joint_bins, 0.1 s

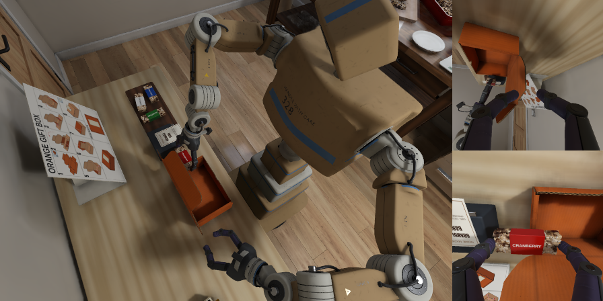R joints 112 12 -117 91 -64 3 78, 487 -146 982, 30 1 -96, -2 100 0, 101, tips 0 -60 147, 0 57 147. L joints 88 46 -81 78 -48 25 -24, 554 187 1069, 33 -75 -58, 91 41 -1, 28, tips 0 23 146, 0 -22 147. Torso joints 529. Base. Camera 593 248 1781, -29 -37 -88, -85 52 6

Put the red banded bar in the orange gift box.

124 110 129 107 126 133 128 174 128 128 128 128 128 128 128 128 128 128 128 128 128 57 128 128 128 128 128 128 128 128 128 128
